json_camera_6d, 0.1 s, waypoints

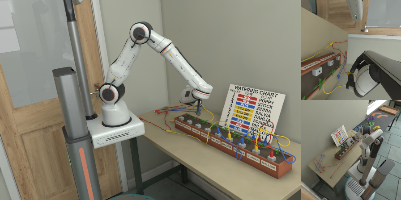R 275 28 1540, 51 29 81, -82 -12 56, 0, tips 25 59 154, 25 86 156, 9 65 89, -14 62 79, -31 59 72. Base. Camera 1558, -10 -94 -33
{"arm": {"position": [0.275, 0.028, 1.540], "rotation": [-0.262, 0.949, -0.174, -0.821, -0.125, 0.557], "gripper": 0.000, "thumb": [0.025, 0.059, 0.154], "index": [0.025, 0.086, 0.156], "middle": [0.009, 0.065, 0.089], "ring": [-0.014, 0.062, 0.079], "little": [-0.031, 0.059, 0.072]}, "base": [0.000, 0.000, 0.000]}

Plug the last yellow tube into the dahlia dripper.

{"arm": {"position": [0.282, 0.056, 1.533], "rotation": [-0.286, 0.929, -0.236, -0.819, -0.109, 0.564], "gripper": 0.001, "thumb": [0.027, 0.076, 0.144], "index": [0.028, 0.070, 0.148], "middle": [0.009, 0.064, 0.089], "ring": [-0.014, 0.061, 0.078], "little": [-0.031, 0.059, 0.072]}, "base": [0.000, 0.000, 0.000]}
